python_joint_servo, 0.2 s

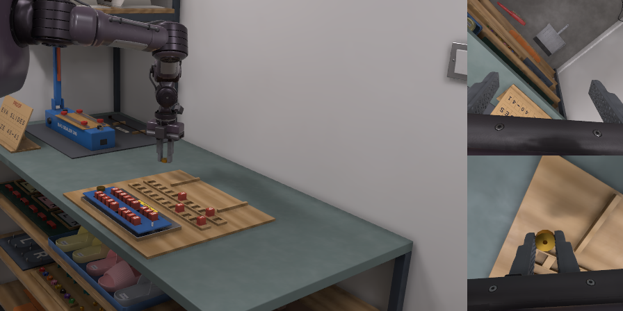R joints 76 52 -103 70 -64 0 -60, 522 -383 78, 1 0 -100, -19 -98 0, 22. L joints -28 130 30 112 -72 30 137, 443 320 364, 0 0 -100, 0 100 0, 110. Torso joints 885. Base. Camera -1256 -801 683, 95 10 -31, 13 -99 5
right.servo_j([1.332, 0.905, -1.793, 1.222, -1.125, -0.007, -1.044])
right.gripper.move(0.022)
left.servo_j([-0.483, 2.264, 0.531, 1.952, -1.260, 0.526, 2.384])
left.gripper.move(0.110)
torso.move(0.885)
base.move(0.000, 0.000, 0.000)

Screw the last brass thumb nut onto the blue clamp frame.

right.servo_j([1.363, 1.080, -1.862, 1.472, -1.079, -0.056, -1.166])
right.gripper.move(0.000)
left.servo_j([-0.486, 2.263, 0.530, 1.952, -1.258, 0.523, 2.385])
torso.move(0.886)
